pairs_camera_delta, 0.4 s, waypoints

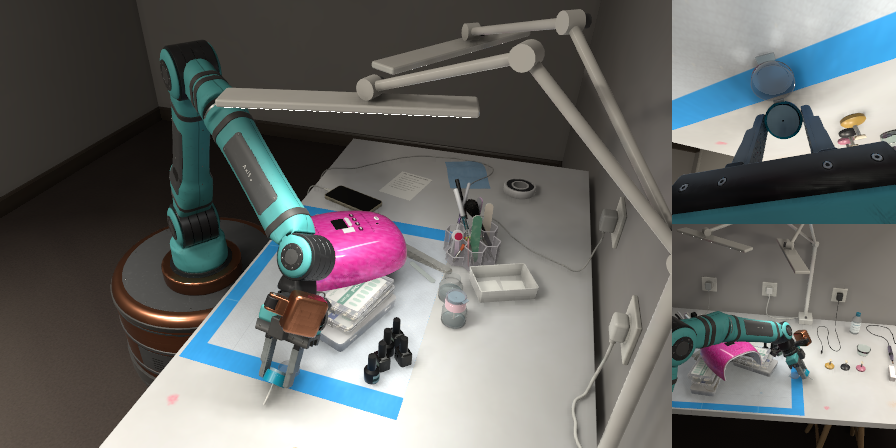R -108 276 974, -25 97 6, 88 25 -41, 42. Camera 1551, -2 -83 -55

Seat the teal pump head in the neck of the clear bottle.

position x=+23 y=-57 z=-19 rotation rx=+2.9 ry=-5.8 rz=-5.0 grip=-5
